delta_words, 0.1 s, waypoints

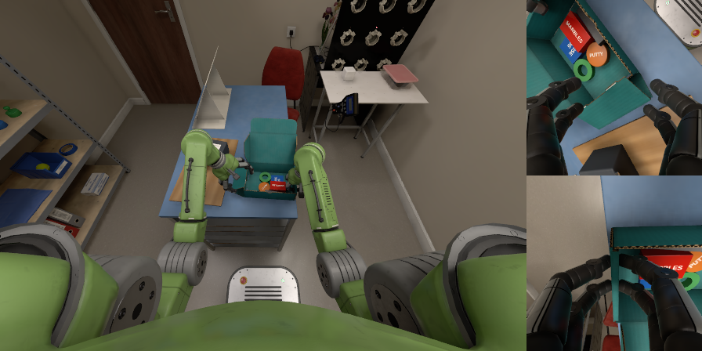R 141 661 373, 1 98 17, -100 0 6, 3, tips 18 -8 145, 18 10 146, -18 10 145, -18 -8 146. L -93 603 373, 37 92 13, -66 35 -66, 83, tips 19 51 147, 18 -48 147, -18 -49 147, -18 48 147. Base. Head 0 57. Camera 1567, 0 84 54, 100 0 0

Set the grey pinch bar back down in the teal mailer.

R down 4 near 1 cw 1 close 3t500530480i501455466m501458467r501542468 L left 13 down 2 away 9 tipaway 4 cw 6 tipright 6 close 2t500499499i500500499m500500499r500500499 B500500500 E498500
